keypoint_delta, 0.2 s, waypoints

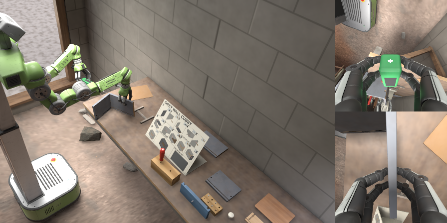R -186 1418 1616, -2 100 1, 53 0 85, 8, tips 18 -10 145, 18 14 146, -18 13 146, -18 -10 146. L -524 1448 1866, 32 87 -37, 54 15 83, 35, tips 19 24 146, 18 -27 145, -18 -26 146, -18 24 145. Base. Camera 2340, 6 67 74, 100 -8 0

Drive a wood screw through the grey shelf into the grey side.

R512515492485498519477498506t500532479i500451461m500452462r500546463 L502502472493496486509500510t500465484i501551468m501551469r499451468 B500500500
